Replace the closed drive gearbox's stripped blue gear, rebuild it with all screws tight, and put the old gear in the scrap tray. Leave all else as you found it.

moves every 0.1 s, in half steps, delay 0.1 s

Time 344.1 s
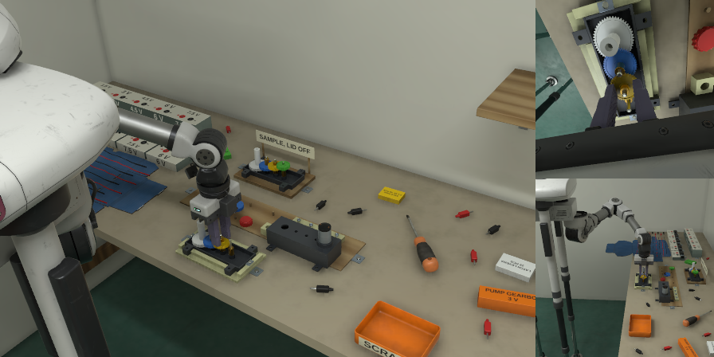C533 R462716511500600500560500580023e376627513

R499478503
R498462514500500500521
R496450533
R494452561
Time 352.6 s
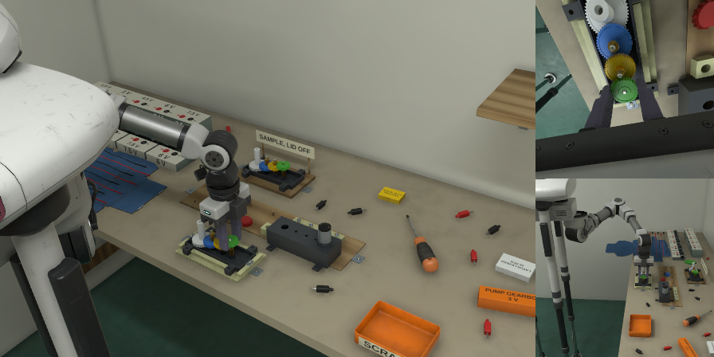C533 R467715506501600500560500580032e382627515

R498500501
hold
R498502501
hold
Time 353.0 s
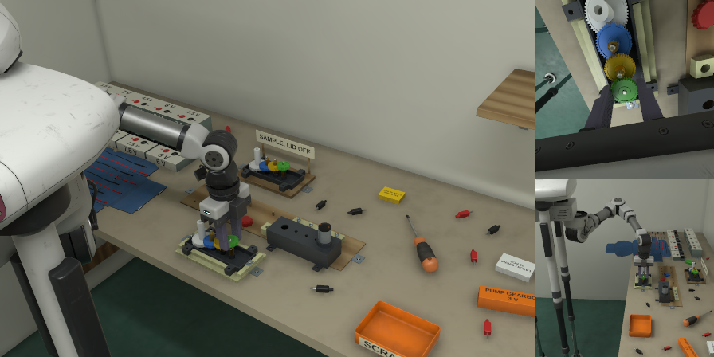C533 R467715506501600500560500580032e382627514

hold
R498498501501500502500
R500496500
hold
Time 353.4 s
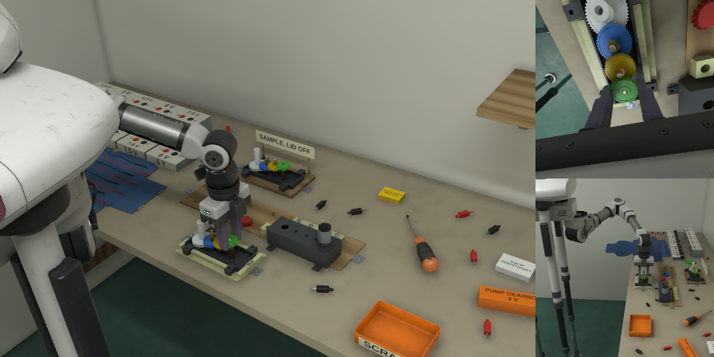C533 R467715506500600500560500580032e382626514

R500498500
hold
hold
hold
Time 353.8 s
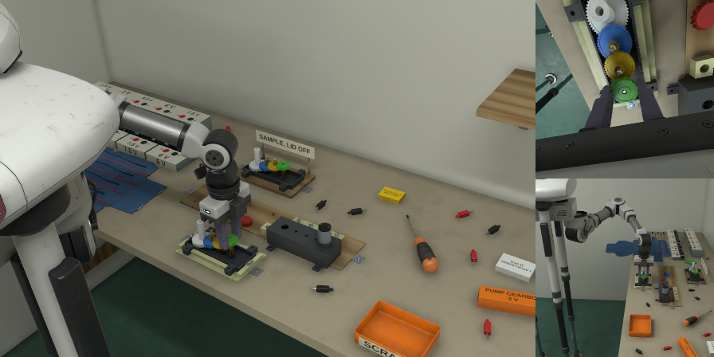C533 R467715506500600500560500580032e382626514

R500504500
R500508500
R500510500
R500508500
R500508500
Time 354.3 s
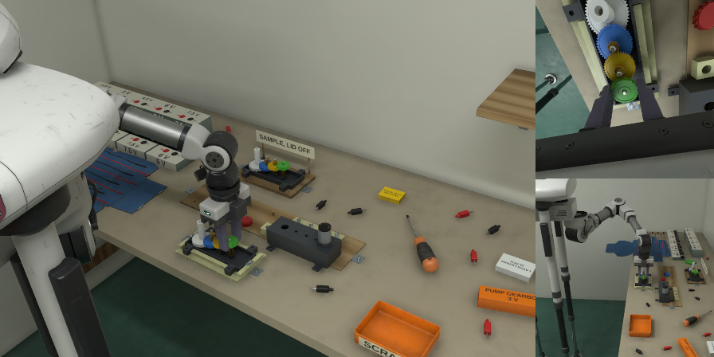C533 R467716506500600500560500580032e382627515

R498508501
R498506501
hold
R500500500
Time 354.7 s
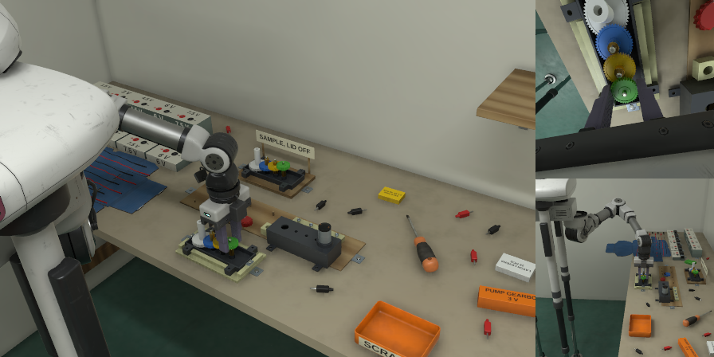C533 R467717506500600500560500580032e382627515

hold
hold
hold
hold
hold
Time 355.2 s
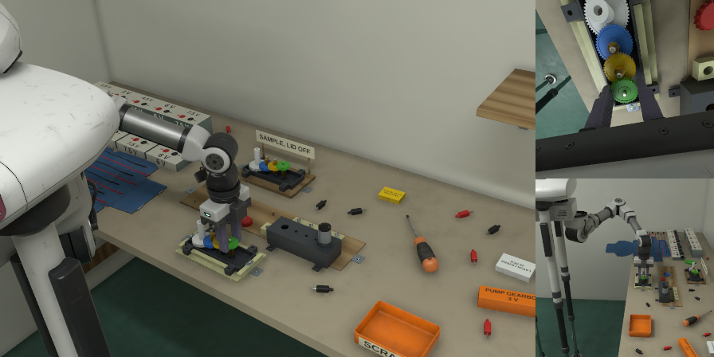C533 R467717506500600500560500580032e382627515

R500500500500500500512
hold
hold
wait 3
R500494500
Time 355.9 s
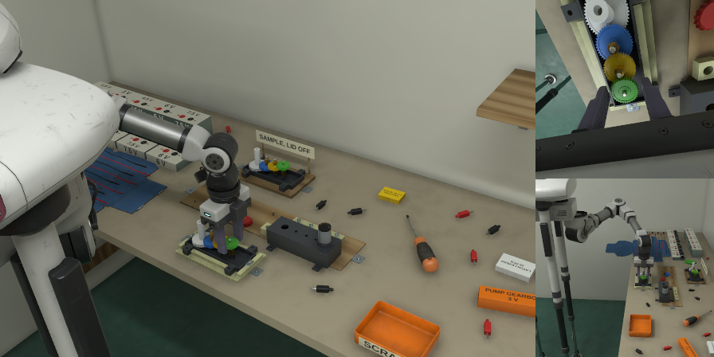C533 R467717506500600500560500580044e382627515

R500478500
R492466506500500500495
R476460519
R459466534
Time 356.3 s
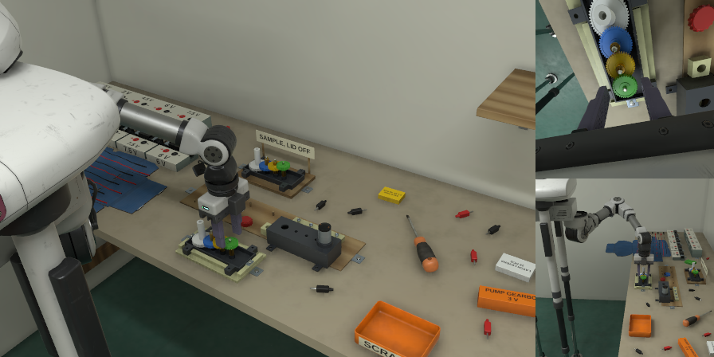C533 R466712507500600500560500580044e381625514

R445476542
R445490542
R457500534500500500495
R475506521
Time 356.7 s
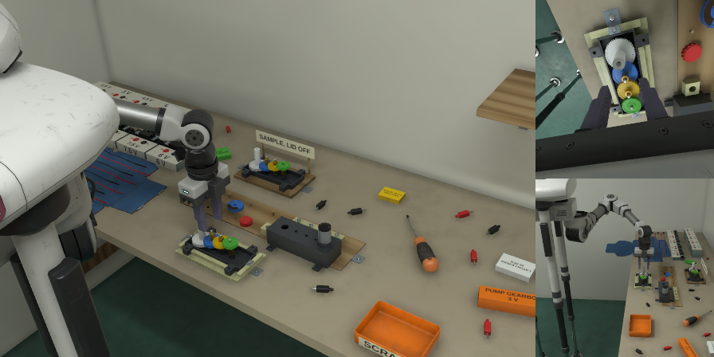C533 R455707515500600500560500580034e370622508

R489504510500500500495
hold
R500500500500500500495
hold
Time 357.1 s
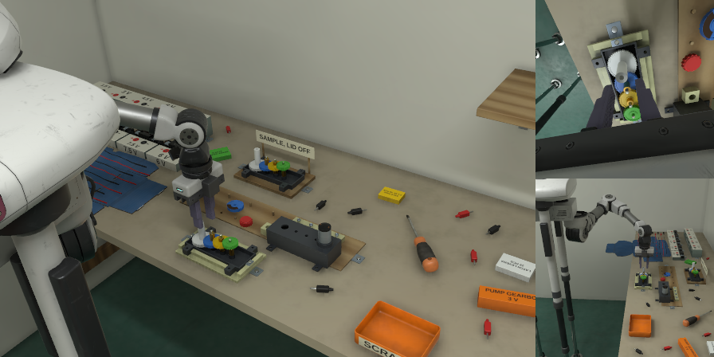C533 R453708517500600500560500580024e367623507

R500500500500500500495
R500500500500500500476
hold
hold
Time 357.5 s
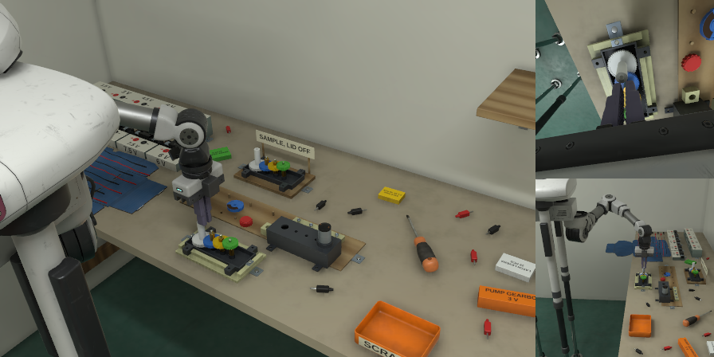C533 R453708517500600500560500580000e367623507

hold
R510506493
R518510487
R518516487
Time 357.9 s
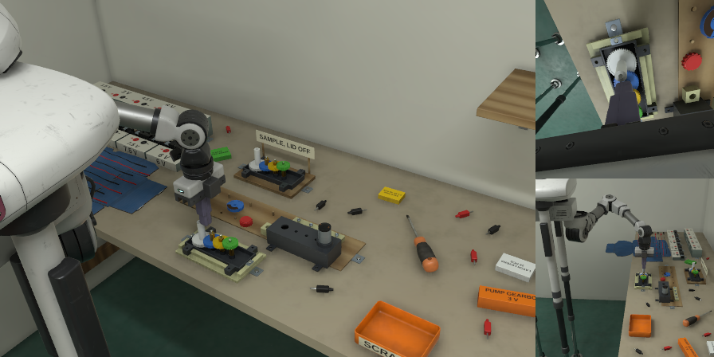C533 R454709516500600500560500580000e367623507

R511516490
R505514496
R502510499
R500506500
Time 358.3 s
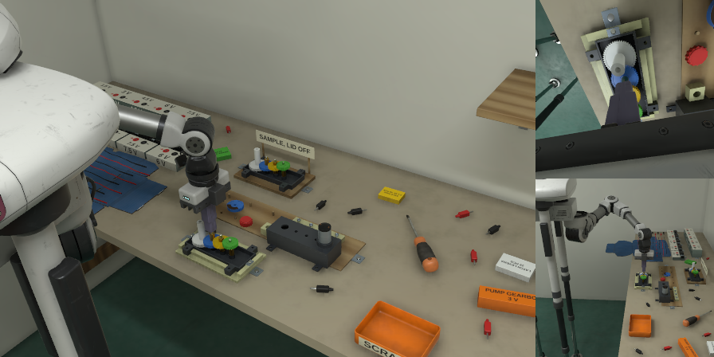C533 R456712515500600500560500580000e370624509

R500508500
hold
R500510500
hold
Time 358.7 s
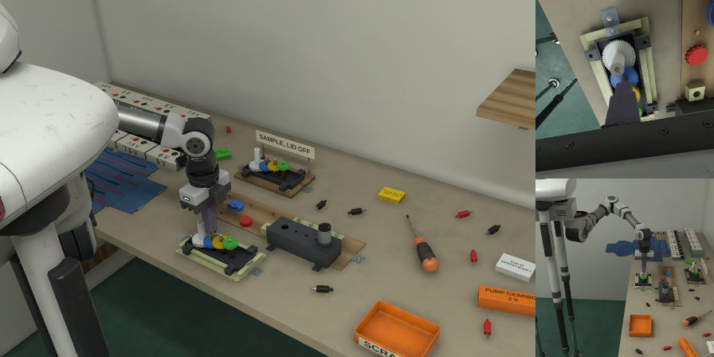C533 R456712515500600500560500580000e370625509

R497512499
hold
R499512498
hold
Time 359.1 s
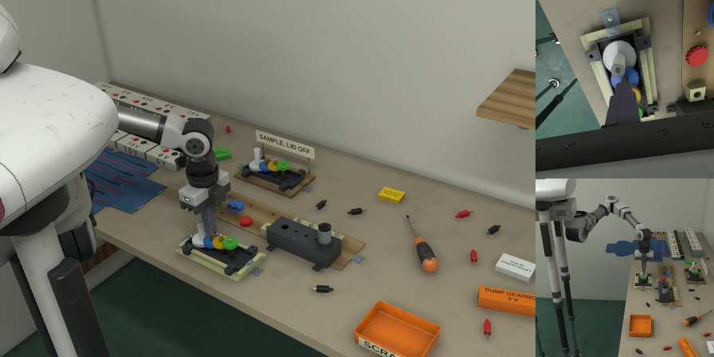C533 R456712515500600500560500580000e370625509

hold
R500510500
R500508500
R500504500
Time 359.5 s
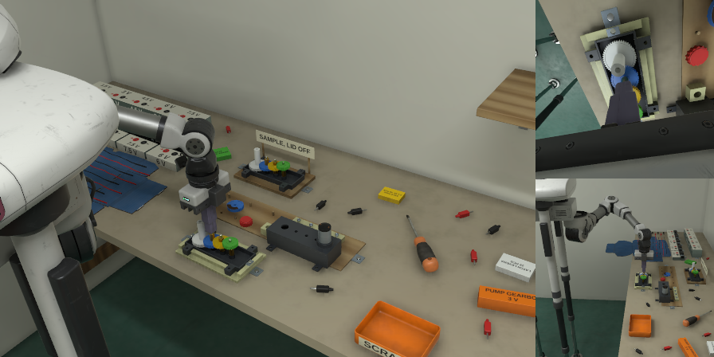C533 R456712515500600500560500580000e370625509

R500498500
R502492499
R500488500
R500490500
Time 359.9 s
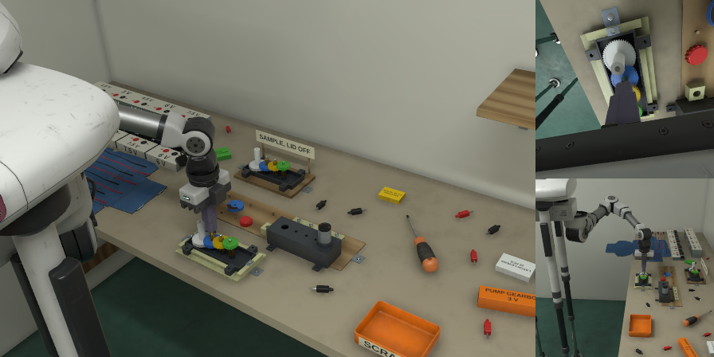C533 R456711515500600500560500580000e370624509

hold
R500500500
hold
R502498499500500500540
R513492498500500500540
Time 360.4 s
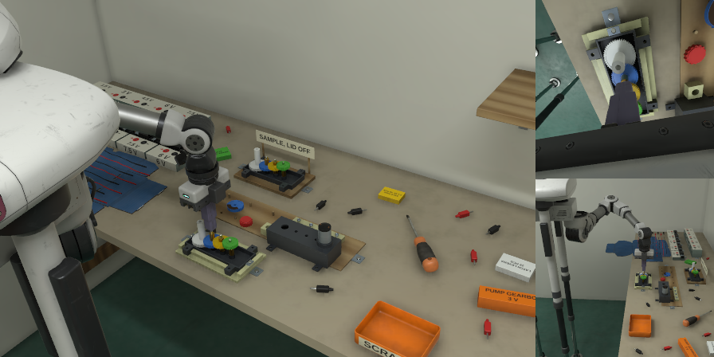C533 R456710515500600500560500580000e370624509

R528486498500500500540
R556488497500500500540
R586494494500500500540
R609498491501500502540
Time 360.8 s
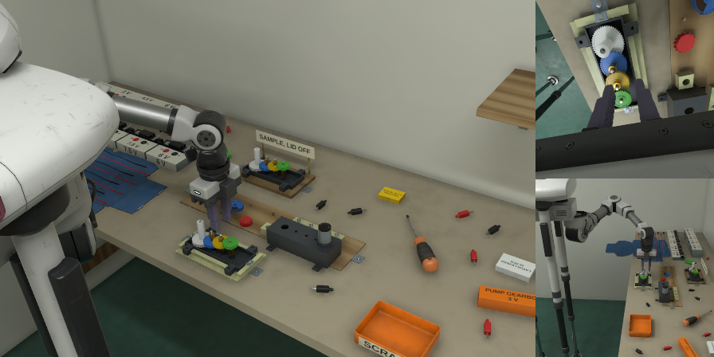C533 R465708514500600500560500580035e375623511

R620500490501500502532
R624504489500500500500
R622512490
R611520490
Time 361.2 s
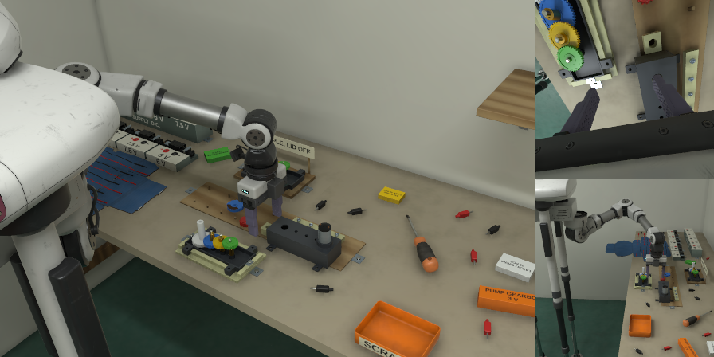C533 R490708512500600500560500580074e400626518

R597526493
R571522494
R545516496
R521506498
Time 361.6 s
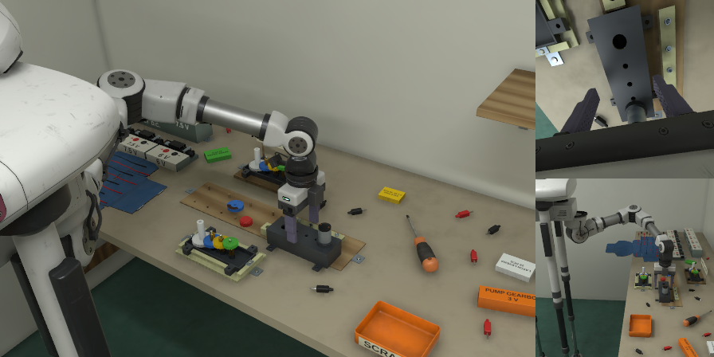C533 R509713511500600500560500580074e422632519

R507502501
hold
hold
R500514500
R500526500
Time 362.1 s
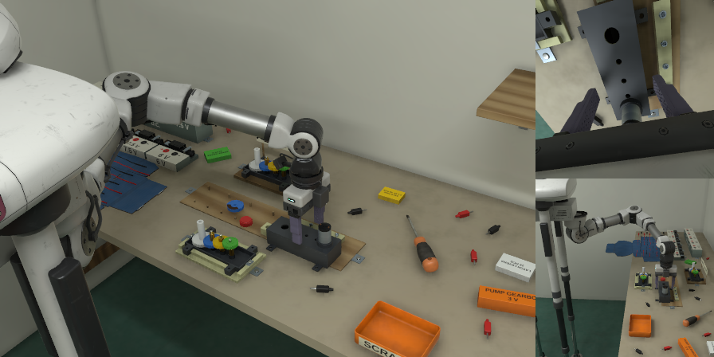C533 R510713511500600500560500580074e423632519

R500534500
R500534500
R500530500
R500524500
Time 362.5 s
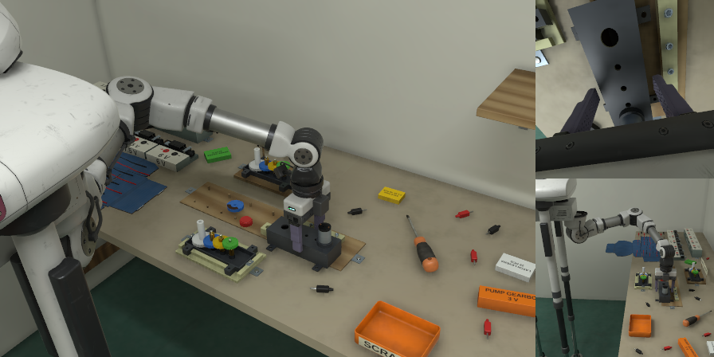C533 R510720511500600500560500580074e424635519

R498514501
hold
R500500500
R500500500500500500460
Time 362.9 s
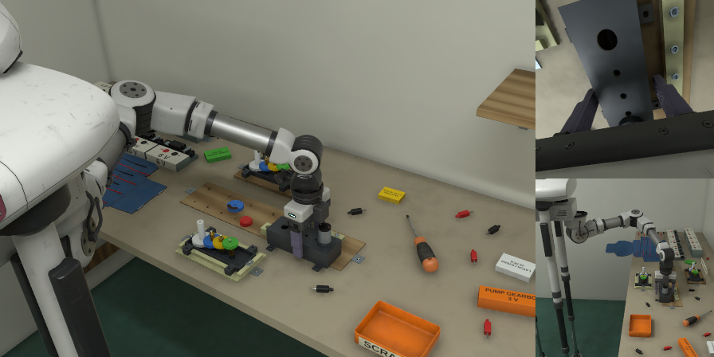C533 R510723511500600500560500580074e424637520

R500500500500500500460
R500500500500500500460
hold
R500500500500500500460
R500500500500500500490
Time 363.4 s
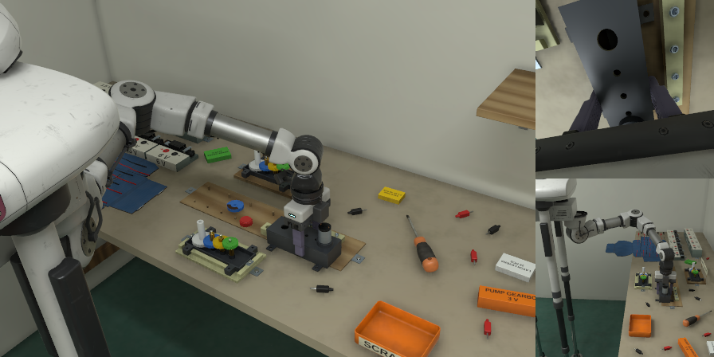C533 R510723511500600500560500580059e424637520

R500500500500500500490
R500500500500500500490
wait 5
R500486500
R500472500
R500462500
R500460500
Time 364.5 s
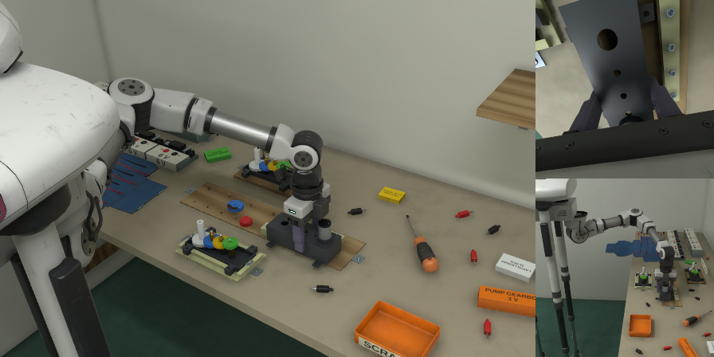C533 R510719511500600500560500580059e424636519

R496460500
R487462500
R462464499
R436462500
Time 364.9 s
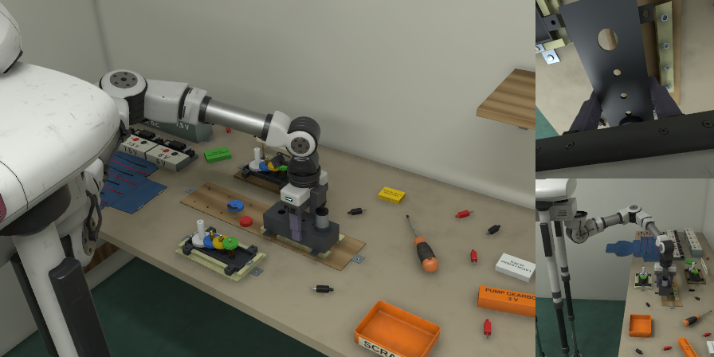C533 R508711511500600500560500580059e421631519

R415462499
R408462498
R402472499
R399480498
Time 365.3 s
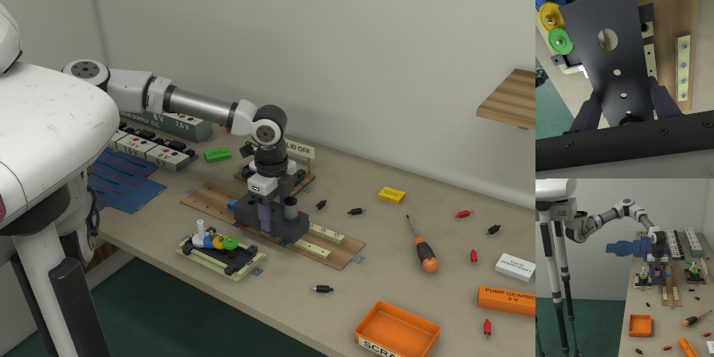C533 R490704510500600501560499580059e405625518

R399488498
R403492498
R417502498
R437514499
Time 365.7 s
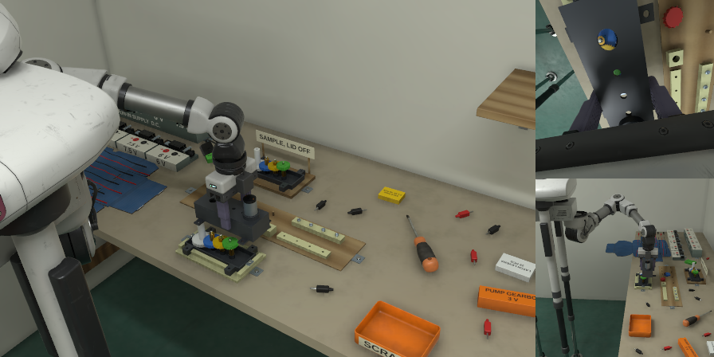C533 R469702510500600500560500580059e384620513

R466530499
R488542499
R497542499
R500534500
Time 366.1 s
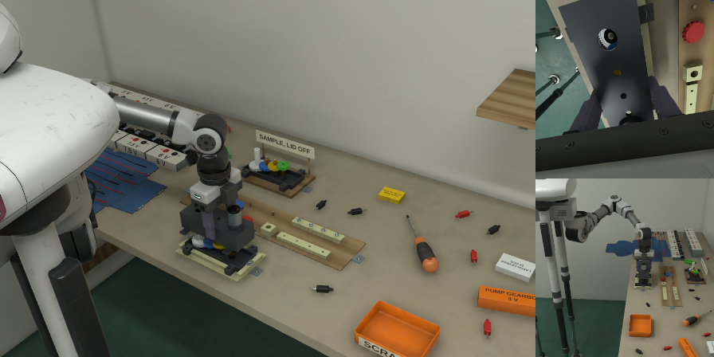C533 R463709510500600500560500580059e376623511

R500518500
hold
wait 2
R500502500
R502506499
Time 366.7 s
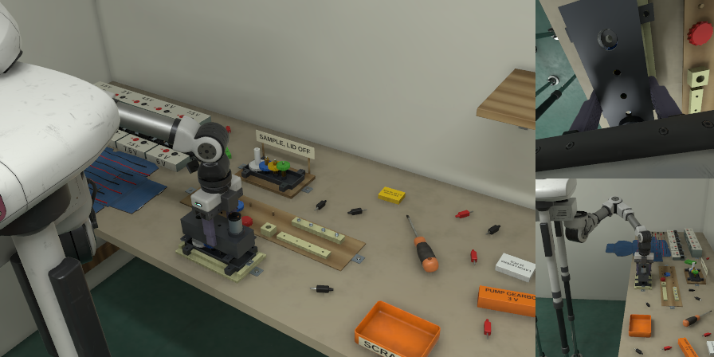C533 R463712510500600500560500580059e377625512

R502508499
R500508500
R498506501
R500504500
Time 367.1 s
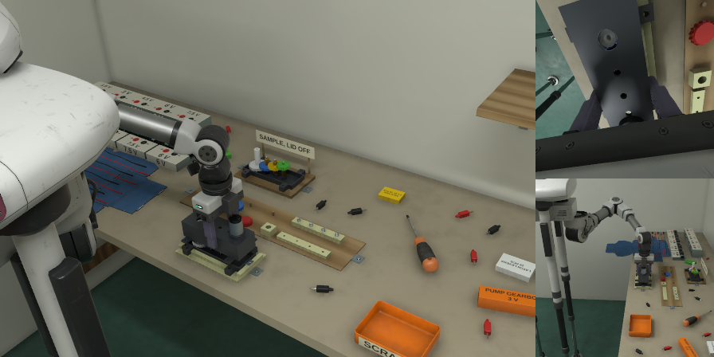C533 R463714510500600500560500580059e377626513

R500502500
R500502500
R500502500
R500504500
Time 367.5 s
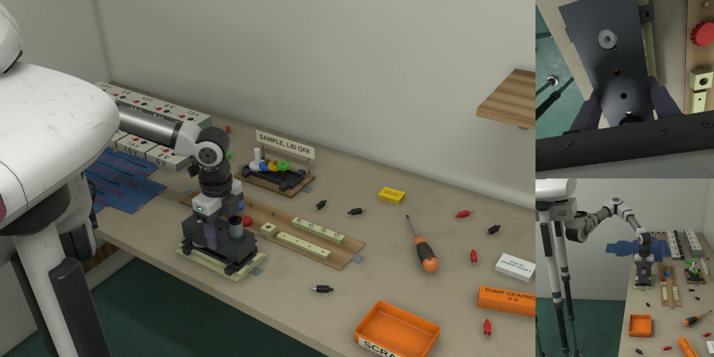C533 R463715510500600500560500580059e378626513

R500504500
R500504500
R500504500
R500506500
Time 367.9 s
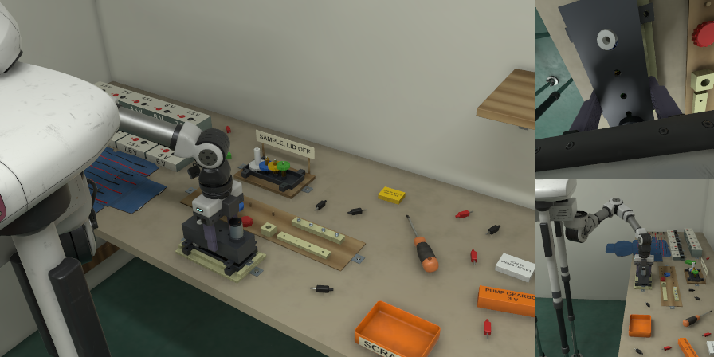C533 R463716510500600500560500580059e378627513

R500506500
R500506500
R500508500
R500510500
